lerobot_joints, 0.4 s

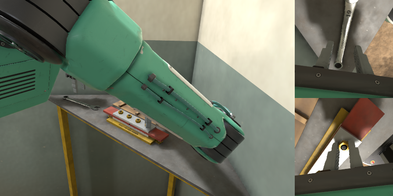R joints 45 24 -68 97 -131 93 108, 522 -73 912, 0 0 -100, -70 -71 0, 18. L joints 68 61 -98 106 -109 68 -29, 507 344 933, 0 0 -100, -98 -20 0, 40. Torso joints 812. Base. Camera -83 -532 1403, 71 55 -45, 63 -78 4
{"right_j1.pos": 44.5, "right_j2.pos": 24.3, "right_j3.pos": -68.4, "right_j4.pos": 96.8, "right_j5.pos": -130.5, "right_j6.pos": 93.3, "right_j7.pos": 107.8, "right_grip.pos": 17, "left_j1.pos": 68.1, "left_j2.pos": 60.6, "left_j3.pos": -97.6, "left_j4.pos": 105.6, "left_j5.pos": -108.8, "left_j6.pos": 67.7, "left_j7.pos": -28.6, "left_grip.pos": 37, "t1.pos": 812.2, "forward.pos": 0.0, "left.pos": 0.0, "turn_left.pos": 0.0}

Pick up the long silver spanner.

{"right_j1.pos": 36.8, "right_j2.pos": 20.4, "right_j3.pos": -57.6, "right_j4.pos": 96.5, "right_j5.pos": -138.3, "right_j6.pos": 99.9, "right_j7.pos": 155.9, "right_grip.pos": 12, "left_j1.pos": 68.1, "left_j2.pos": 60.5, "left_j3.pos": -97.6, "left_j4.pos": 105.6, "left_j5.pos": -108.8, "left_j6.pos": 67.7, "left_j7.pos": -28.6, "left_grip.pos": 37, "t1.pos": 812.3, "forward.pos": 0.0, "left.pos": -0.1, "turn_left.pos": 0.0}
